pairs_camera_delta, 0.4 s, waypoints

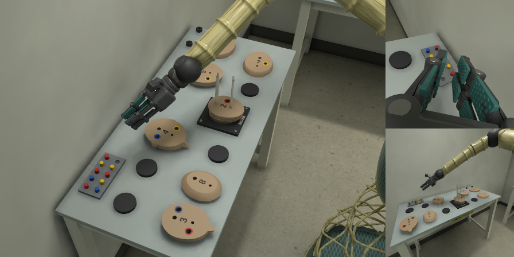R -188 -29 1314, -75 65 14, -45 -65 61, 20. Base. Camera 1932, 0 -68 -73

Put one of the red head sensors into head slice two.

position x=-102 y=+86 z=+77 rotation rx=-0.2 ry=-8.1 rz=-6.8
